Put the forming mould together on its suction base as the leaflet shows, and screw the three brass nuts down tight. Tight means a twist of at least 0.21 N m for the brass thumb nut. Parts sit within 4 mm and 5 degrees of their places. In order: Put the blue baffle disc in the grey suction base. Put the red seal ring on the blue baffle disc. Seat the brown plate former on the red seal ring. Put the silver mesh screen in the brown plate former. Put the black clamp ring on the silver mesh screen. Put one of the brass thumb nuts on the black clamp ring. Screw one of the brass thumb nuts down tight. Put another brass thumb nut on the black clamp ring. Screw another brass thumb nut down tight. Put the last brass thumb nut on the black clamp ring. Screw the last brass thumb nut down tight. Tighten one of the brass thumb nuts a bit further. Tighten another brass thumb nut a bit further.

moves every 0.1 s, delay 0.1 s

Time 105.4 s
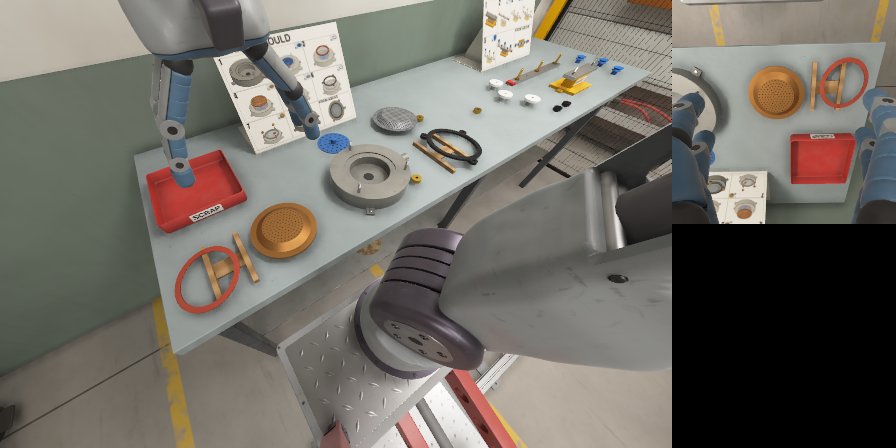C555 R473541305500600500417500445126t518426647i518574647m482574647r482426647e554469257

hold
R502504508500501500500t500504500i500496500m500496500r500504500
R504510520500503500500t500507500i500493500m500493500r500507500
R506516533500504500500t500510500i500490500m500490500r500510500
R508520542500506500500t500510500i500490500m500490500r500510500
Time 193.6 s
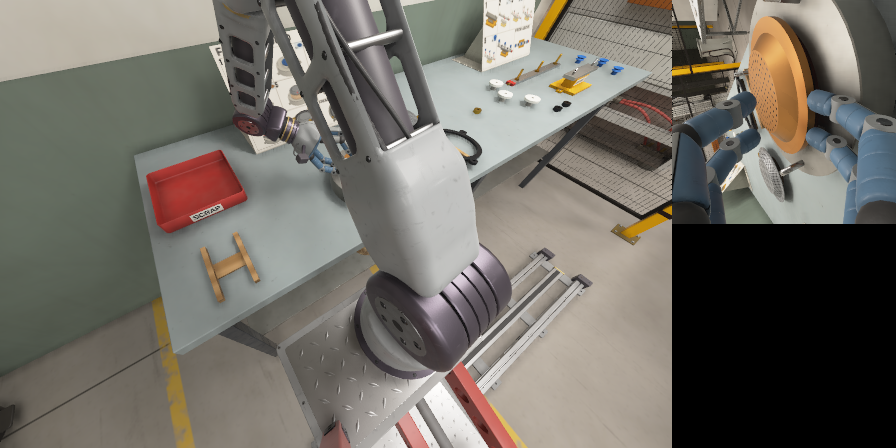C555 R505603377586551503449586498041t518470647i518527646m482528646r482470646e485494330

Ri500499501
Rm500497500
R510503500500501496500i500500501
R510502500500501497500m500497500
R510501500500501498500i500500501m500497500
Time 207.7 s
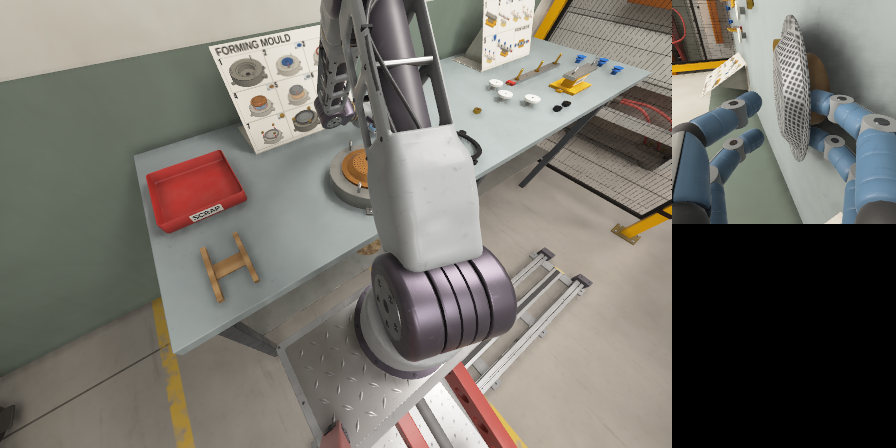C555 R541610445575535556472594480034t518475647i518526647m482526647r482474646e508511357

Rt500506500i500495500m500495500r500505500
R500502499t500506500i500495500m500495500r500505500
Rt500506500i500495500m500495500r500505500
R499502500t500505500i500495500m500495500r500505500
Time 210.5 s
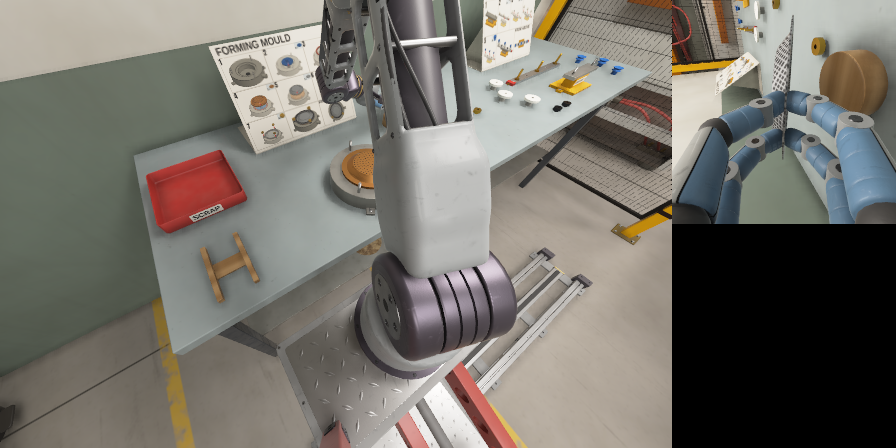C555 R543592447575535556472594480000t519497646i518507646m482505646r482494645e511500349

R497489494
R495488488
R492487480
R490489474
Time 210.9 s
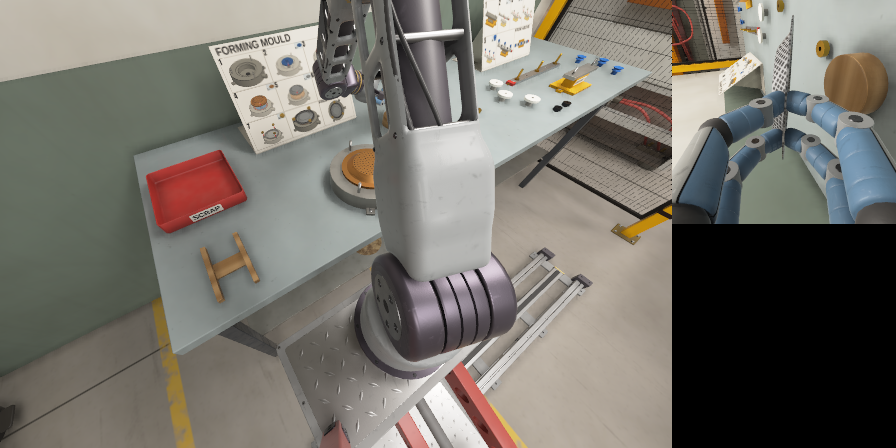C555 R541587443575535556472594480000t519497646i518507646m482505646r482494645e511497345

R487491468
R485494464
R483495461
R482496458499501500500
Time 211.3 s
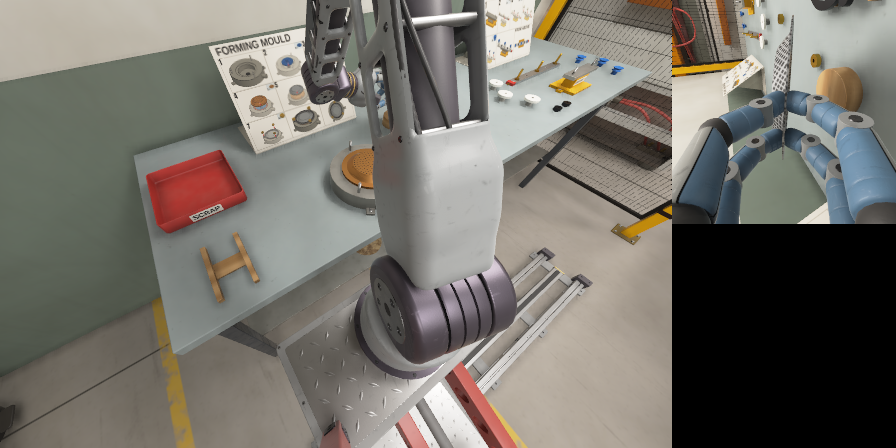C555 R535584428575534556472594480000t519497646i518507646m482505646r482494645e508490337

R481497455
R481497454
R481496453
R480496452500501500500
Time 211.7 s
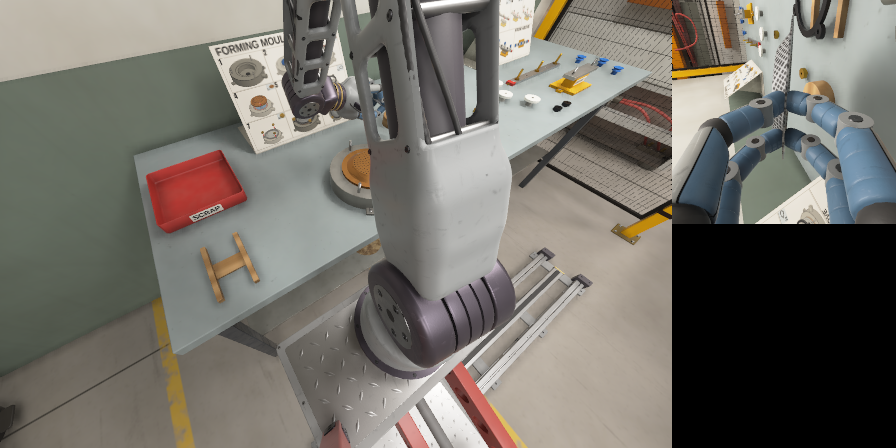C555 R527582408575535556472594479000t519497646i518507646m482505646r482494645e505483326

R480497453
R480497454
R481497455i500465478
R482498456
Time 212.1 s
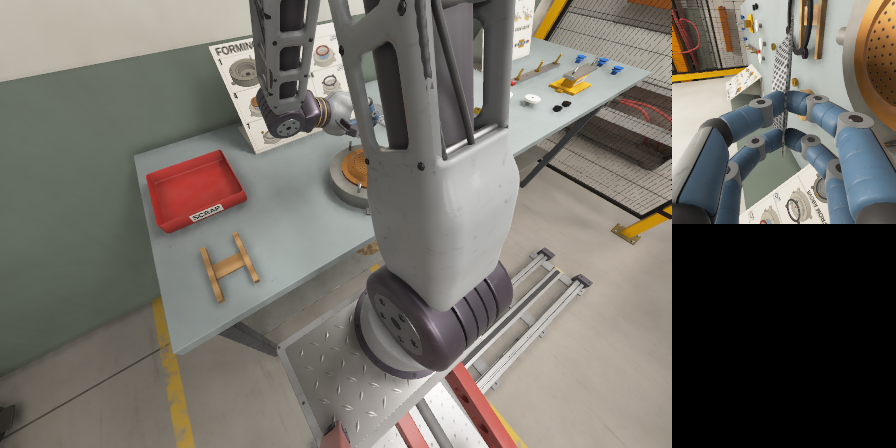C555 R519580388575534556472594480000t519497646i518507646m482505646r482494645e501478314

R483500459
R484503463
R488510472
R492517481
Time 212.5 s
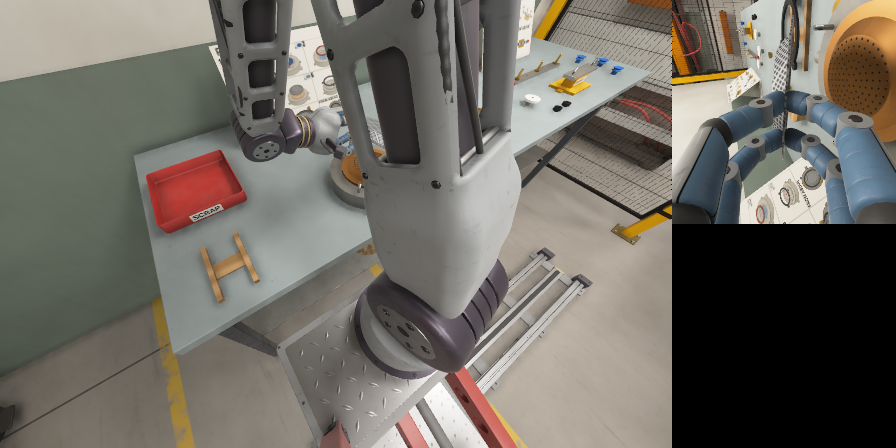C555 R512580371575534556472594480000t519497646i518507646m482505646r482494645e497475305

R496522491
R498521497
R499516500
R499510500
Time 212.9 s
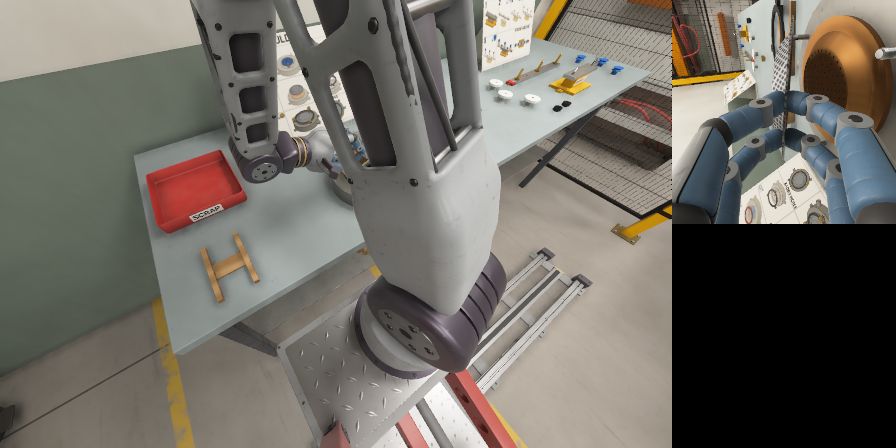C555 R510589367576534556472594480000t519497646i518507646m482505646r482494645e490479307

hold
R500501500
hold
hold
R500506500t499520489i500471483m500470480r500528483
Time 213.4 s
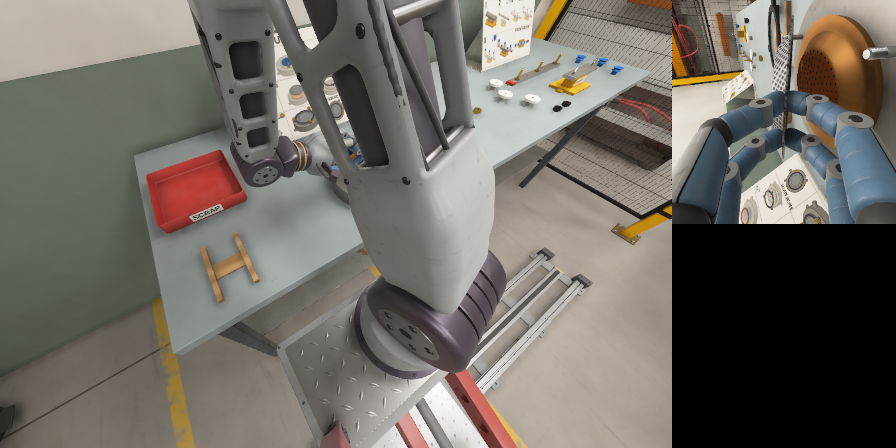C555 R510591367576534555472594480000t519497646i518507646m482505646r482494645e488481309

R499513500t499516491i500476487m500475484r500523487
R496516499t499514493i500479490m500478487r500520489
R495517497t500513494i500482492m500480489r500518491
R495518497499500501500t500511494i500484492m500482490r500516492
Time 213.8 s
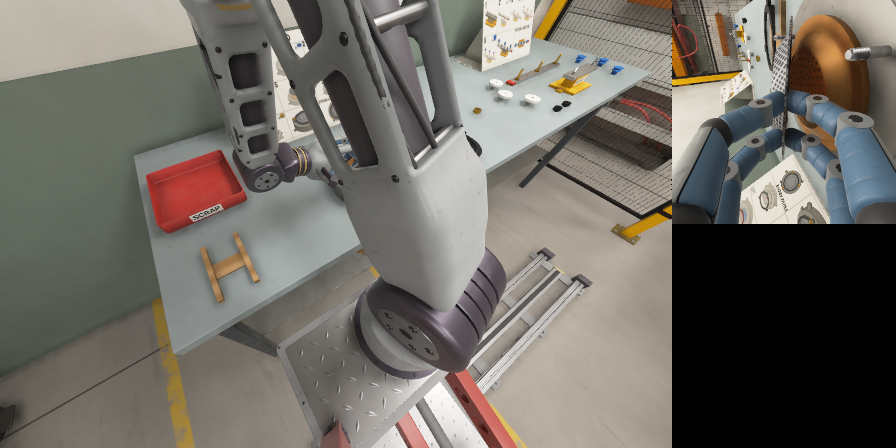C555 R510595367576534555472594480000t518496646i518508646m482505646r482493645e485484312

R496518497498500502500t500510495i500484493m500483491r500515493
R497515497497500505500i500485493r500514494
R497513498495500508500t500509495m500483491r500513494
R499510499493500509500t500509496i500485493r500512495
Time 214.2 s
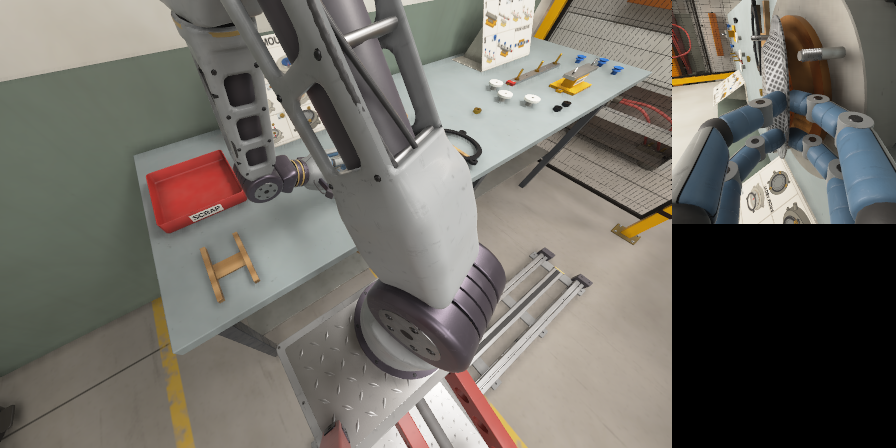C555 R508603365575538555470593478000t518496646i518509647m482507647r482493645e480487315

R499507500493500509500t500509496
R500503500496500507500t500508497r500509496
R500502501
Rm500482490r500507497
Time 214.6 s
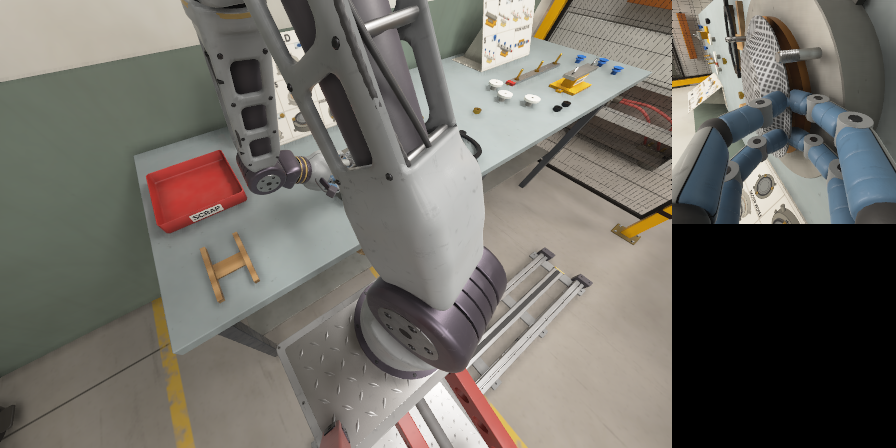C555 R507606365570550551460587471000t518496646i518509648m482508648r482495644e485484313

hold
Rt500506497i500489495m500486493r500505498
R500501500499500502500t500502499i500496498m500495498r500502499
R499500500498500504500t500499500i500501500m500501500r500499500
R499498500497500505500
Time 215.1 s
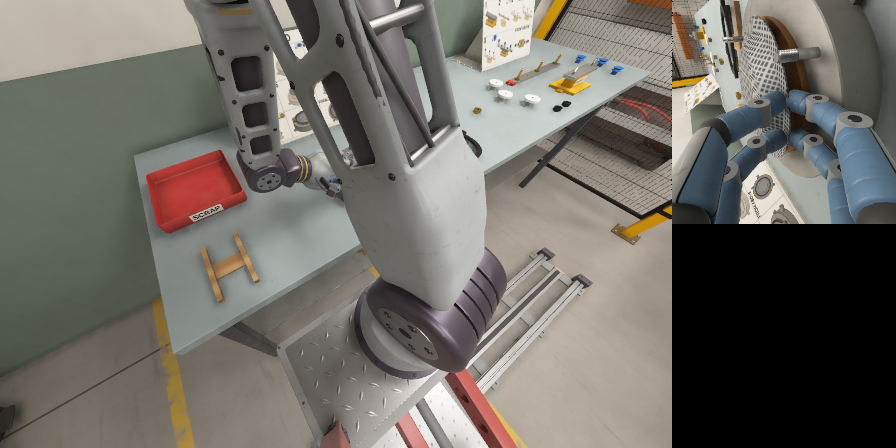C555 R507606365569551550459586470000t518495646i518509648m482509648r482494645e485484313

R499497499496499506500t500499500i500501500m500501500r500499500
R499496499496499506500i500501500m500501500
R498495499496500506500t500497500i500503500m500503500r500497500
R497495498495500506500t500492500i500506499m500507499r500493501
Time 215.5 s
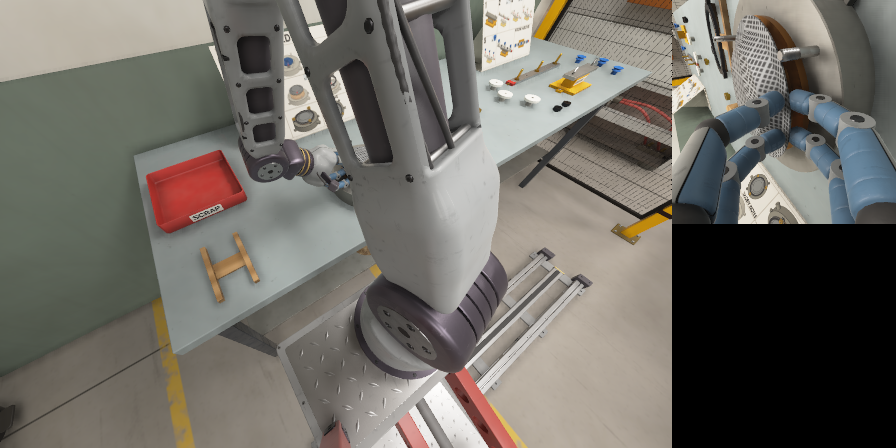C555 R506605364565560548452580465002t518493647i518511648m482511648r482493645e491480310

R497495497496500506500t500488500i500508499m500508499r500488502
R498497498t500488500i500509499m500509499r500486502
R499499499499500501500t500491500i500508499m500508499r500487501
Rt500495500r500492500
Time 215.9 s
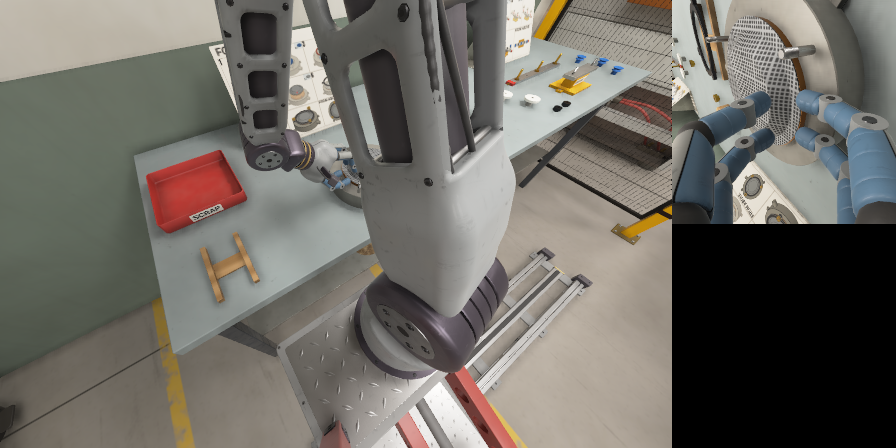C555 R505603363561566545447575461022t518481647i518519647m482519647r482481647e496476306

Rr500497500
R500498500i500501500r500501500
R500488500r500501500
R501478500
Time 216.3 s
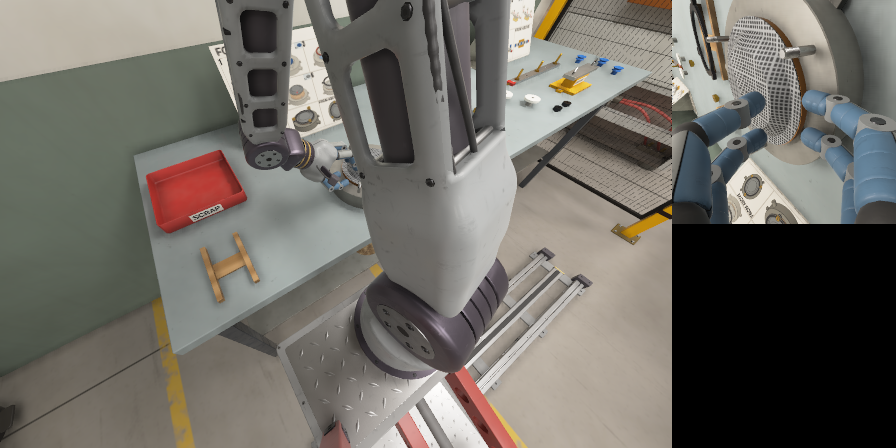C555 R505602363561566544447575461029t518477647i518523646m482523647r482477647e496476306

R506479502498500503500
R511485505495500506500
R514491507492500510500
R515495507491500513500
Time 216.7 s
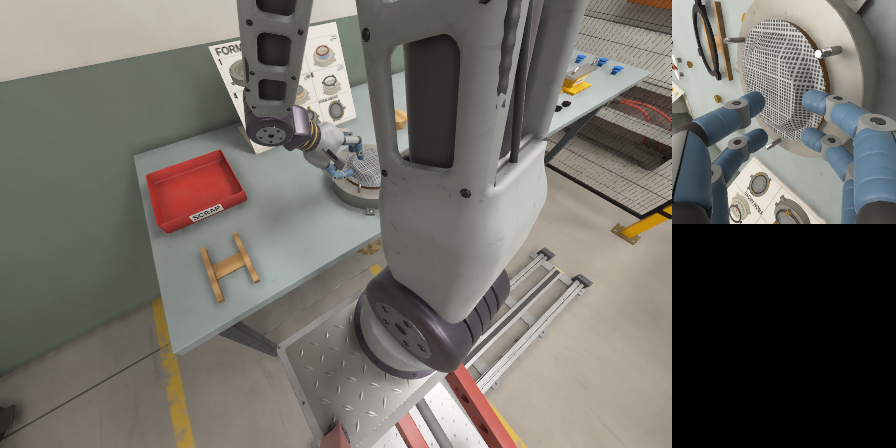C555 R508595365556572541442569457029t518477647i518523647m482523647r482477647e506471299

R516498507490500514500
R516499507490500514500
R515499508490500514500
R515499507490500514500
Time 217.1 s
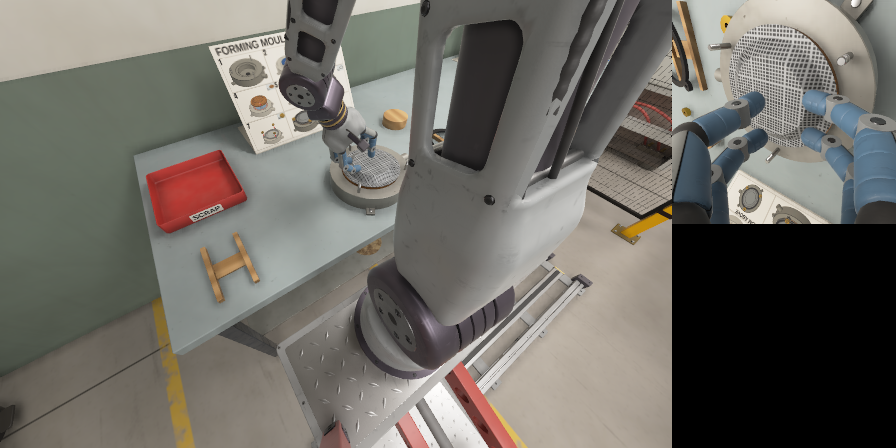C555 R514594368539587529429549448029t518477647i518523647m482523647r482477647e517468295

R516501507490500514500
R516501507490500514500
R515500508490499514500
R515500508489499514500
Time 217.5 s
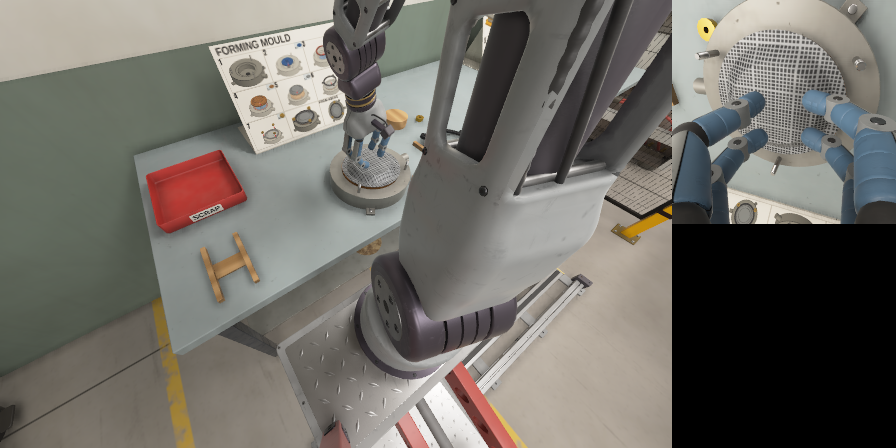C555 R521595370520597514421524443029t518477647i518523647m482523647r482477647e524467295

R515501507490500514500
R513502506491500513500
R508500504495499508500
hold
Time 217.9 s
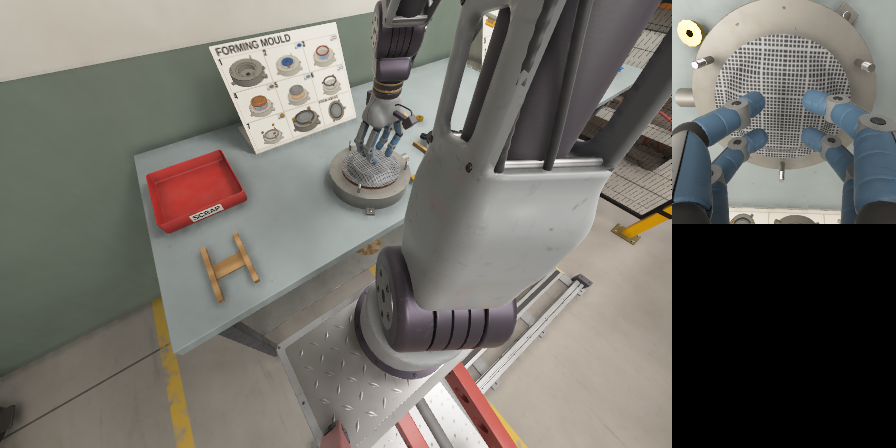C555 R526595373500600500419500441029t518477647i518523647m482523647r482477647e528469301

hold
R500501500
Rt500499500
Rt500492502i500507502m500507502r500493502
Rt500476505i500523505m500523505r500476505
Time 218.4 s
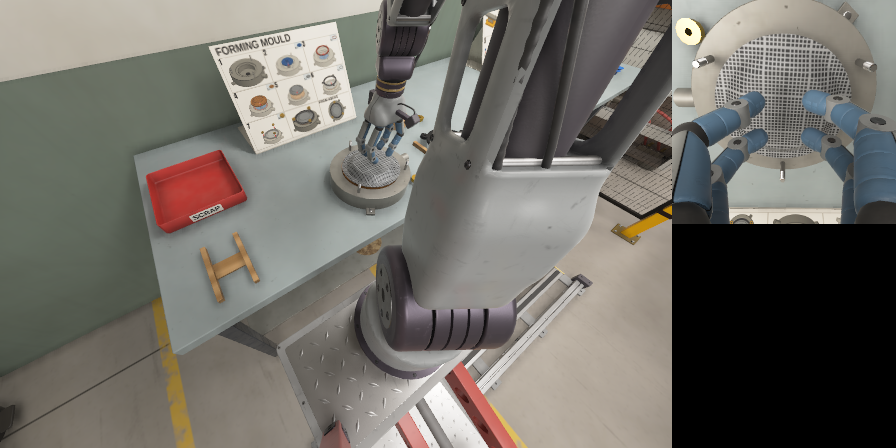C555 R526595373499600500419500441030t518477647i518523647m482523647r482477647e529469302

Rt500460503i500540503m500540503r500460503
Rt500458498i500542498m500542498r500458498
Ri500531495m500531495r500470495
Rt500486496
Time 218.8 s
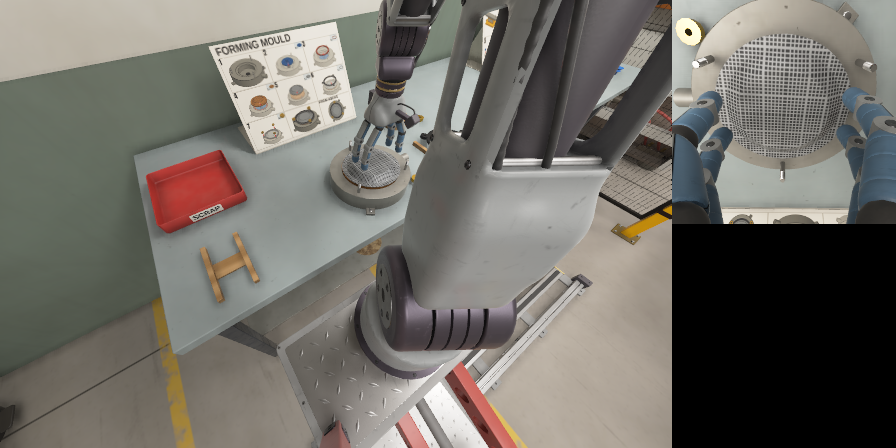C555 R526595373500600500419500441113t518434649i518563650m482563650r482437650e529469302

Rr500493498
hold
hold
R510501509500505500500t500505500i500498500m500498500r500502500
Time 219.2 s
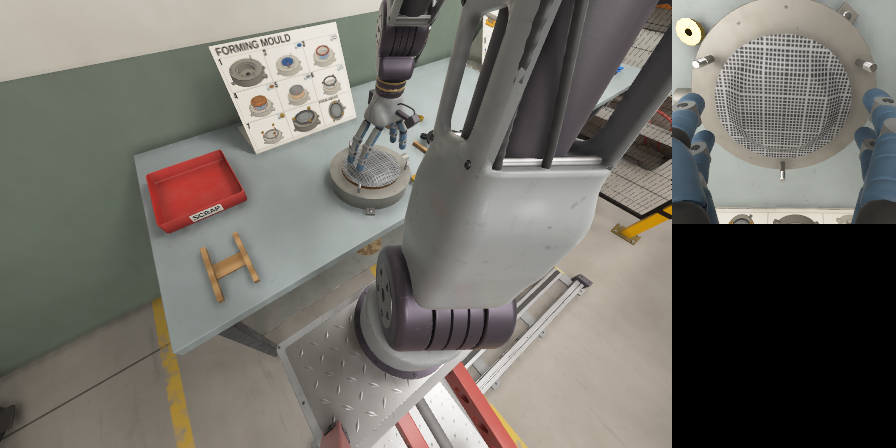C555 R526595373500600500419500441126t518426647i518574647m482574647r482426647e529469302

R520502519500511500500t500509500i500495500m500495500r500506500
R527503526500515500500t500511500i500492500m500492500r500509500
R531502529500517500500t500510500i500490500m500490500r500510500
R534503532500518500500t500508500i500489500m500489500r500510500
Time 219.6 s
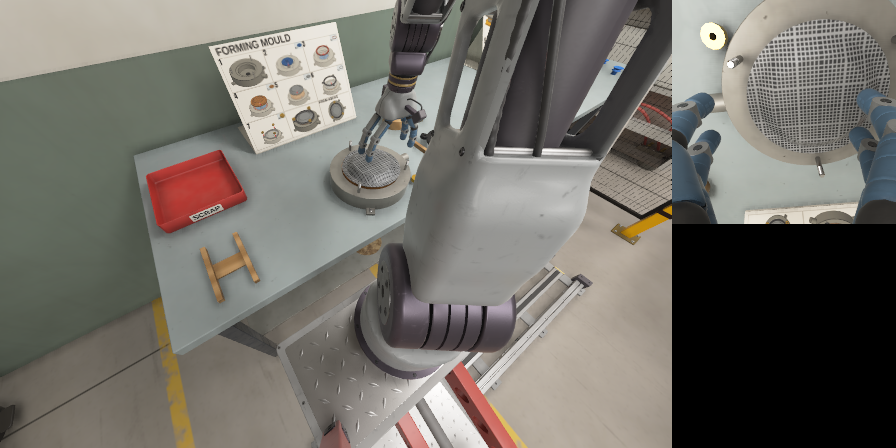C555 R535596382499600500410499456115t518436647i518567647m482567647r482433647e531471308

R534503533500518500500t500506500i500489500m500489500r500510500
R534503532500518499500t500504500i500489500m500489500r500511500
R534503532500518499500t500504500i500489500m500489500r500511500
R534503532500518500500t500505500i500489500m500489500r500511500
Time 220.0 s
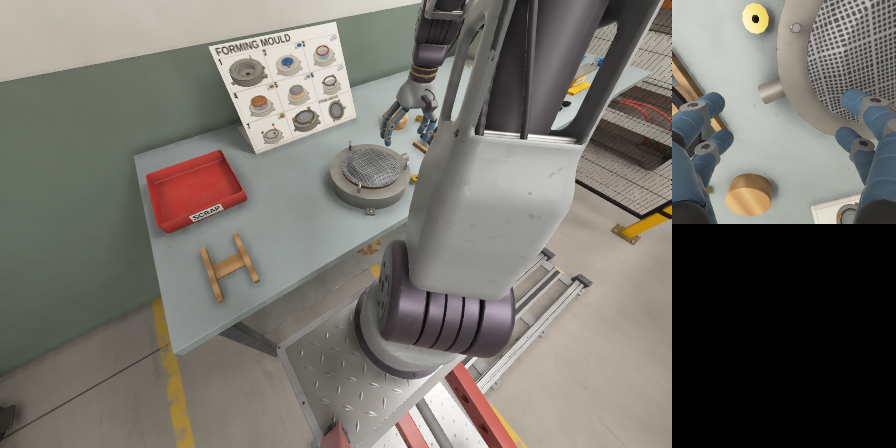C555 R550597396500600500402499482094t518444647i518554647m482554647r482446647e537477320

R534503532500518500500t500507500i500489496m500489496r500511497
R534504531500518499500t500508499i500489491m500489491r500511492
R533505531501518499500t500508499i500489487m500489487r500511488
R533508531501518500500t500508496i500495493m500496493r500506491
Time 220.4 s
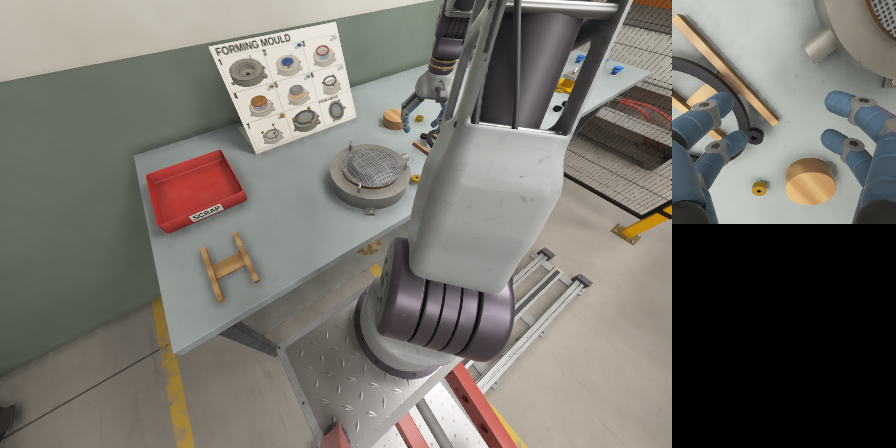C555 R565599410500600499400500509071t518452647i518539641m482539641r482460642e544484331

R531512530500517500500t500509492i500496493m500496493r500504493
R522516522500514500500t500509490i500497496m500497496r500503495
R513516512501514499500m500497496
R506510505501527499500t500503495i500499498
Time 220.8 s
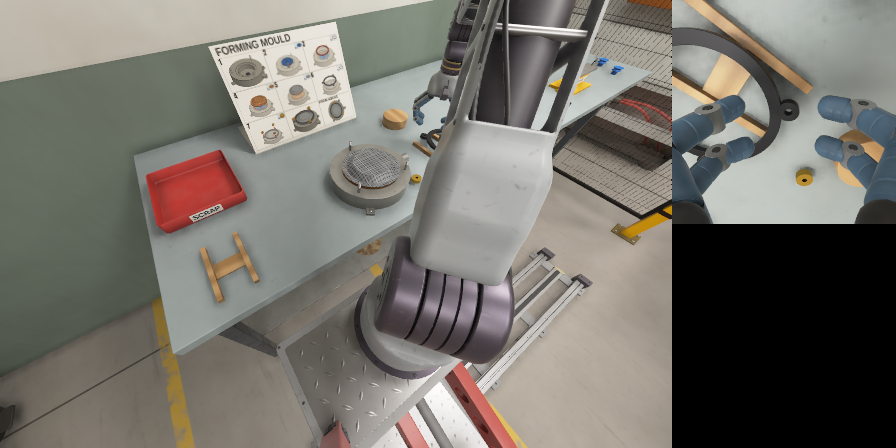C555 R576605421499600499405499533053t518463638i518533633m482533633r482467633e552494342

R501504502500542500500t500503495
R500499500500549500500t500503498i500499499m500498499r500502499
R500499500500551500500t500503501i500495498m500495498r500505498
R500500500500551500500t500501499i500501500m500501500r500499500
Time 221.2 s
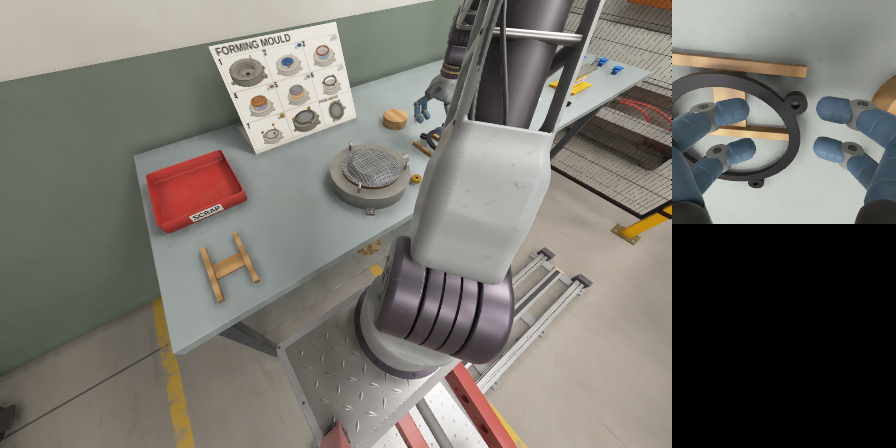C555 R577606422500600500442500582048t518467633i518532631m482532631r482468631e552496343

R499500500500551500500t500500498m500502501
R499500500500551500500i500503501m500503501r500497501
R500500500500551500500
R500500500500551500500
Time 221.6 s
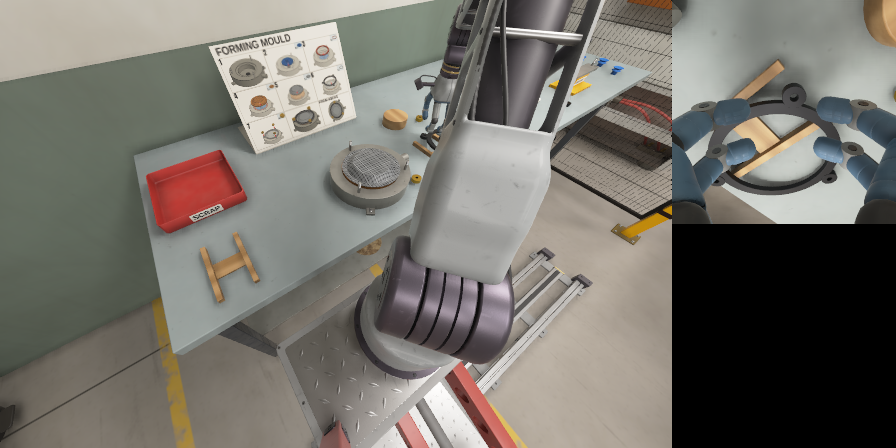C555 R577606422500600500516500599048t518468632i518532631m482532631r482468631e552496343

R500500500500551500500
R500500500500551500500
R500500500500551500500
R500500500500551500500
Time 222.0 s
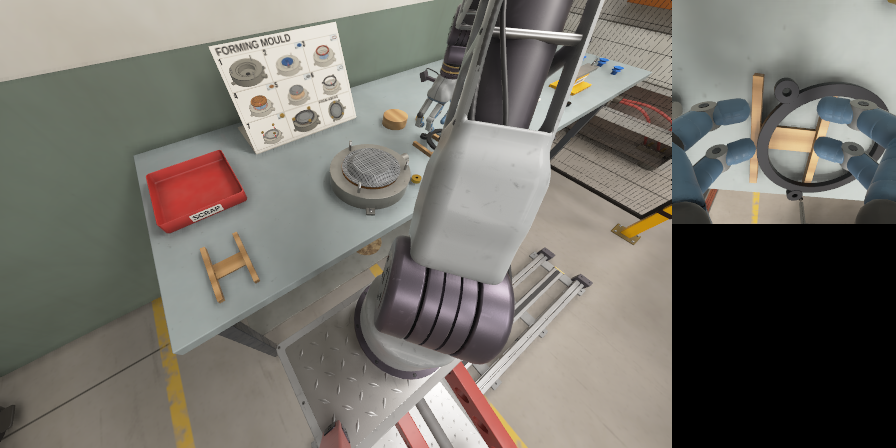C555 R577606422500600500580500560049t518468632i518532631m482532631r482468631e552496343

R500500500500551501500
R500500500500551501500
R500500500500547500500
R500500500500529500500
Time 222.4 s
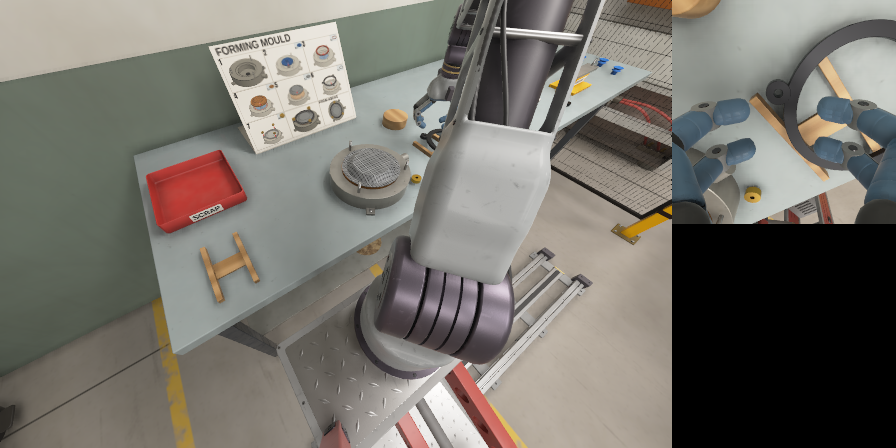C555 R577606422499600500599501488049t518468632i518532631m482532631r482468631e552496343

R500500500500511500500
hold
hold
R500510498498499502500
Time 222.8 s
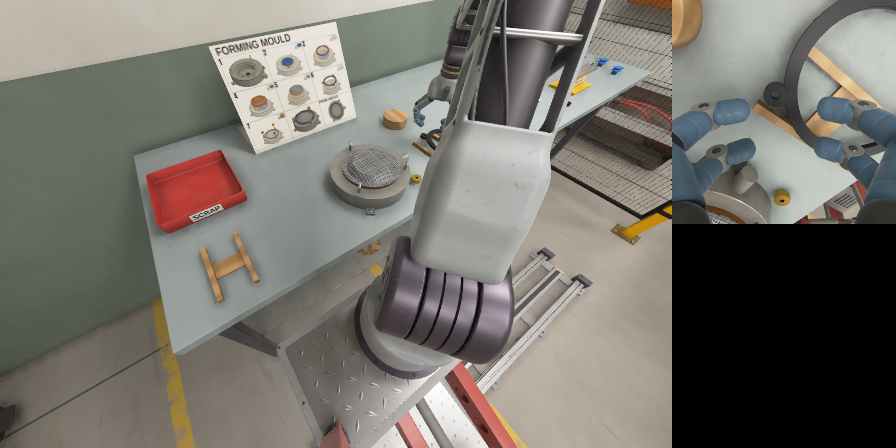C555 R577606422499600500595501470049t518468632i518532631m482532631r482468631e552496343

R499520497496499505500
R500527498495500506500
R501528500496501506500
R501524500
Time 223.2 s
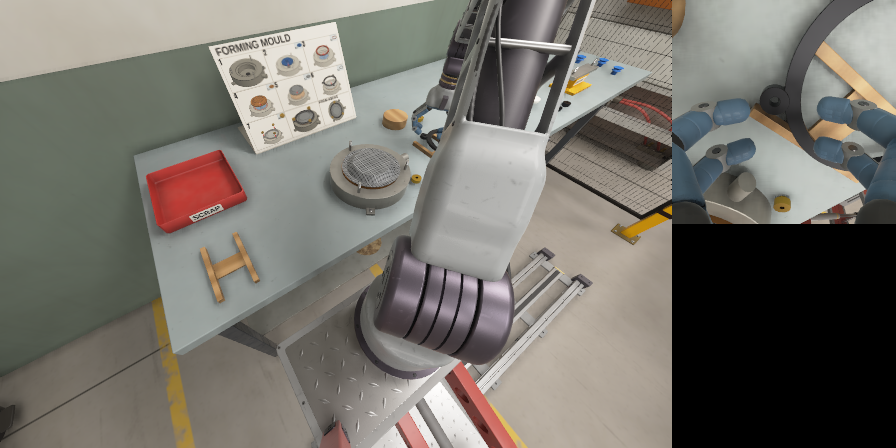C555 R576615421493600494595505470049t518468632i518532631m482532631r482468631e555501347

R500516500499500501500
R499508500
hold
hold
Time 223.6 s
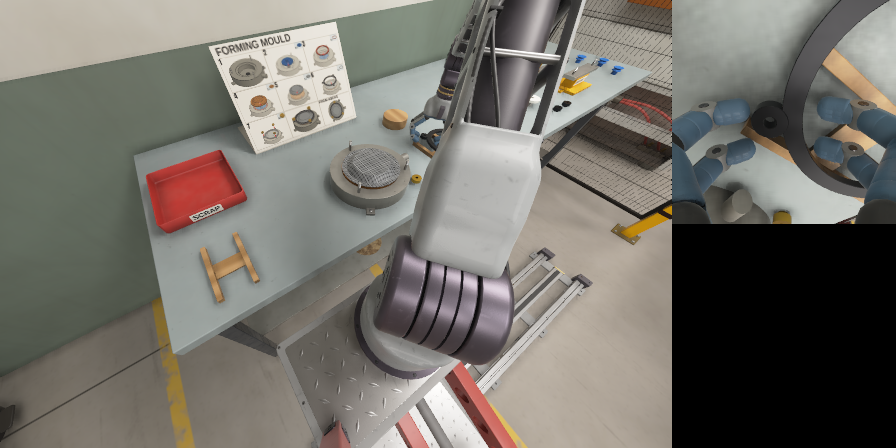C555 R576621421491599492595507470049t518468632i518532631m482532631r482468631e557505351

Rt500502499i500498499m500498499r500502499
Rt500505499i500495499m500495499r500505499
hold
Ri500495500m500495500r500505500
Ri500495500m500495500r500505500
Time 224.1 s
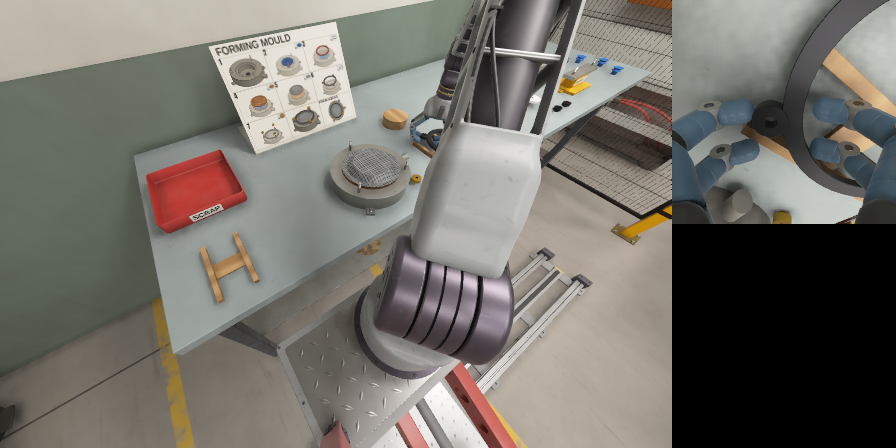C555 R576621421491599493595507470041t518471631i518528630m482529630r482472630e557505351

Ri500495500m500500501r500505500
Ri500495500m500501500r500505500
Ri500495500r500505500
Ri500495500r500505500
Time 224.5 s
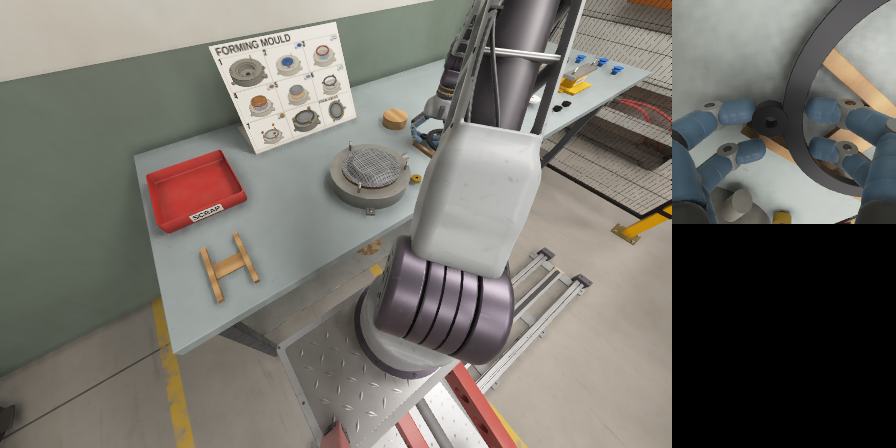C555 R576621421491599493595507470035t518472631i518523630m482528631r482477630e557505351

Ri500495500r500505500
Ri500501500r500505500
Ri500501500r500505500
Rr500505501
